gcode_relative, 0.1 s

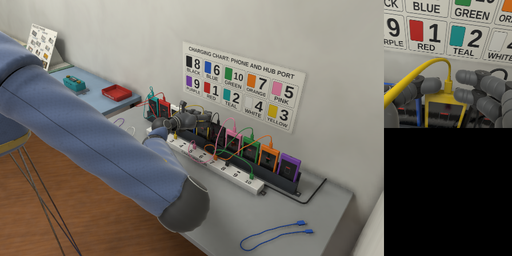R 829 -191 1028, 97 12 -21, 13 -99 6, 18, tips 0 -21 159, 15 20 160, -15 20 160. Base. Camera 39 -950 1661, 58 61 -54, 73 -69 1

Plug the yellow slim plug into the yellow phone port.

G91 G1 X-8.1 Y-1.8 Z0.4 A0.0 B0.0 C0.0 S17.8
